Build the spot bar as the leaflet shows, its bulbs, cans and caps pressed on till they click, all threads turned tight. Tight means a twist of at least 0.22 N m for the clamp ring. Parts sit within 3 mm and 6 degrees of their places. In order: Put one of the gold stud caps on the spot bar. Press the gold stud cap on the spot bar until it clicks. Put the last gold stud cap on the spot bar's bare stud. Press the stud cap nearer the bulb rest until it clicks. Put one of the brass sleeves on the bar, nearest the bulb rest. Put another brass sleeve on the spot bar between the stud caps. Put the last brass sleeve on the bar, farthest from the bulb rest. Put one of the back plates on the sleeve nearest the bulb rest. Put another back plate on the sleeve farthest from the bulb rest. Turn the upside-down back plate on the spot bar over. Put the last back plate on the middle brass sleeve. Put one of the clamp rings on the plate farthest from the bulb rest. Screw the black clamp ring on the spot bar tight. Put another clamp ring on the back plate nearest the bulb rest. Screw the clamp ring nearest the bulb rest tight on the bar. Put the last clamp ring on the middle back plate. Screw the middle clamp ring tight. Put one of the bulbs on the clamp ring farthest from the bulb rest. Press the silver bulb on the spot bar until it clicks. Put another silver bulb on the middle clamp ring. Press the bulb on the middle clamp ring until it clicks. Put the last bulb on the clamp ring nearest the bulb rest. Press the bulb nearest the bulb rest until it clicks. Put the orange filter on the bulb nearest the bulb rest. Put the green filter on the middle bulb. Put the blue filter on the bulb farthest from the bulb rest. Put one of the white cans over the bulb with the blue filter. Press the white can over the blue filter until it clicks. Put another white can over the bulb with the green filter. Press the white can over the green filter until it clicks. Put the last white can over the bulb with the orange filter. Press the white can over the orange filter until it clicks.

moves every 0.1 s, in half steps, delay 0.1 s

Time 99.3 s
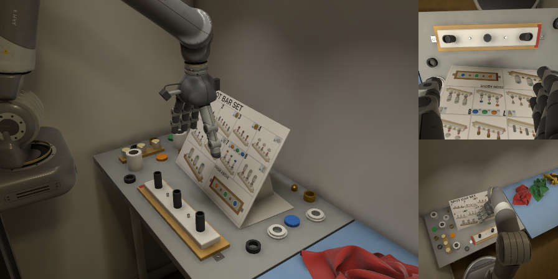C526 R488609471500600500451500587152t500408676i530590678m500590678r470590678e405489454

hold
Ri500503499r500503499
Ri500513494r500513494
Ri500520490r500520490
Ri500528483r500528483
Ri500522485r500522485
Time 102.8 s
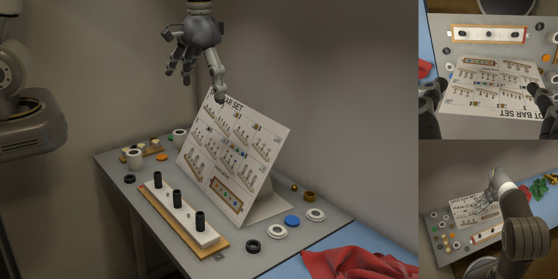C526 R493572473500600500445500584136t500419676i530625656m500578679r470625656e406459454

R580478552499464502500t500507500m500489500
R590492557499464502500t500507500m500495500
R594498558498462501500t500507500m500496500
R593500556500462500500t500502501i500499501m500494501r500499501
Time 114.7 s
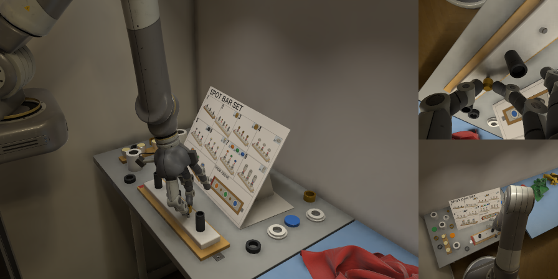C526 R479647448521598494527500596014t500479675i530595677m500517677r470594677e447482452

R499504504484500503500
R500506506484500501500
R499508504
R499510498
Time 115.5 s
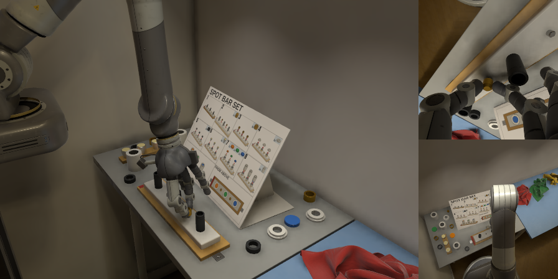C526 R479650448520597484528510596014t500479675i530595677m500517677r470594677e449486466

R501504498
R500504500
R501504502
R500506500
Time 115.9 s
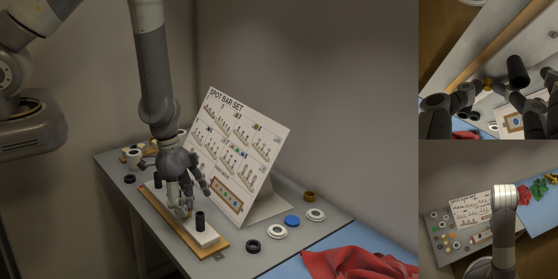C526 R479651448520597485527510596014t500479675i530595677m500517677r470594677e450487465

R500506500
hold
hold
Rt500505499m500494498
Rt500502499m500498499
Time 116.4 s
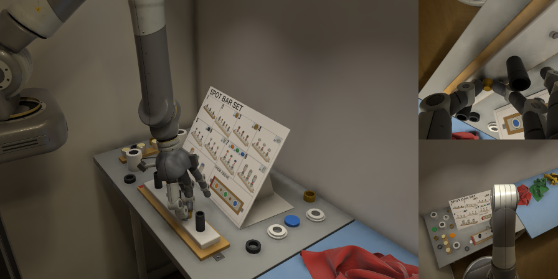C526 R479652448520597485528510596014t500479675i530595677m500517677r470594677e451488465

Rt500499500m500501500
Rt500498500m500502500
Rt500496500m500503500
Rt500497500
hold
Ri500515492m500503500r500515492
Ri500522487r500522487
Ri500522486r500523486
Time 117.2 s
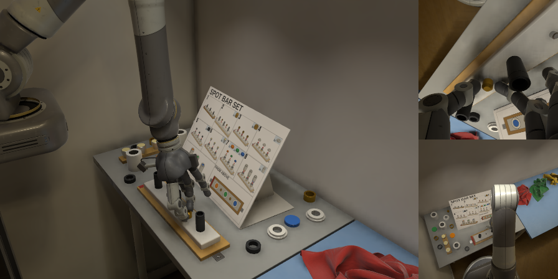C526 R479652448520597485528509596023t500475676i530602673m500521677r470602673e451488465

Ri500515489r500516489
Rt500499500i500510492r500510492
R499498498
R499492498504498499500i500504497r500503497
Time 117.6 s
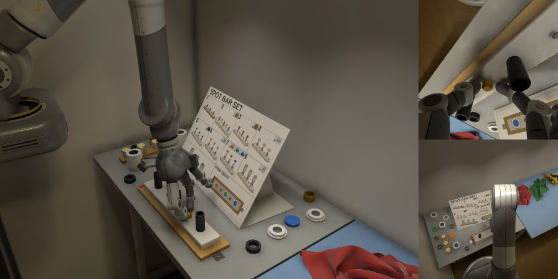C526 R479652448520597485527509596025t500475676i530621660m500523678r470622660e451488465

R501486498508498498500i500502498r500504496
R501482498510498499500i500501499
R501480498510498499500t500504500m500497500r500503497
R501484498508498498500m500496500
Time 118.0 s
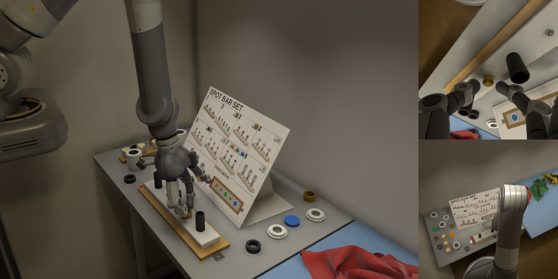C526 R479649448522597490526504596025t500474676i530622660m500523678r470622660e449485457

R501488498506498498500t500504500
Rt500504500m500496500
Rt500504500m500496500
R501504502t500504500
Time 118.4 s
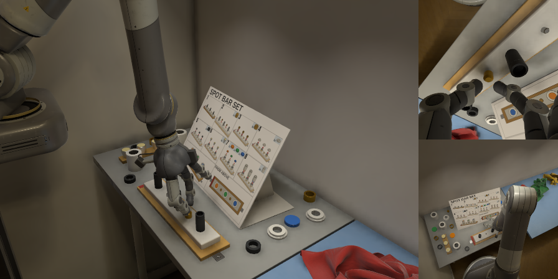C526 R480647448523597494525500597016t500479676i530621660m500518678r470621661e447482450

R500506500t500504500m500496500
R500508500t500504500m500496500
R500510500t500504500
R500512500t500504500m500496500
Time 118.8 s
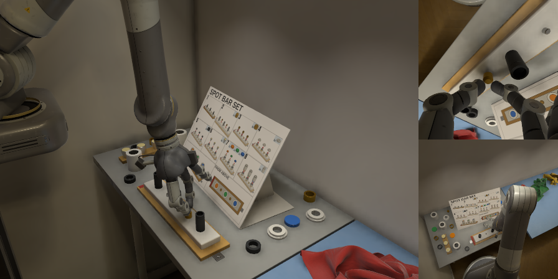C526 R480648448523597494525500597007t500483675i530621660m500514678r470620661e448483450

R500512500t500504500m500496500
R500510500t500504500m500496500
R498512501t500503499m500494498
R500514500i500501499r500502498
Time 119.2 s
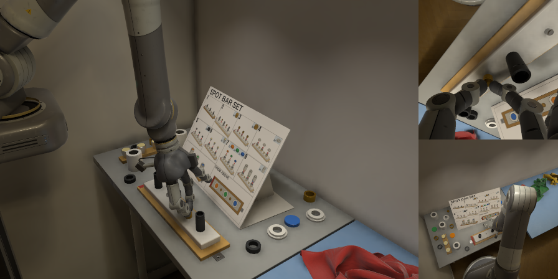C526 R480650448523597494525500597002t500486676i530621660m500512678r470620661e450485449

R500516500i500500499m500494497r500501499
Ri500499500r500501499
Rr500501499
hold
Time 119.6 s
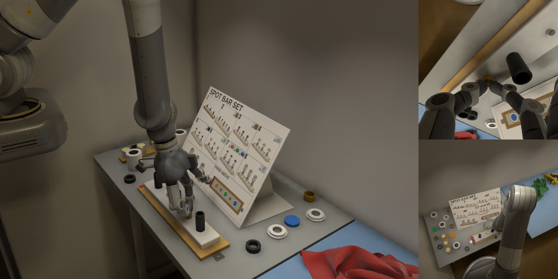C526 R480650448523597494525500597003t500486675i530616664m500512677r470618662e451485449

hold
R498500501t500502499i500503498m500497499r500502499
R499486502501502502500t500500501i500501499m500499500r500501499
R500472508501510502500t500499500m500502500
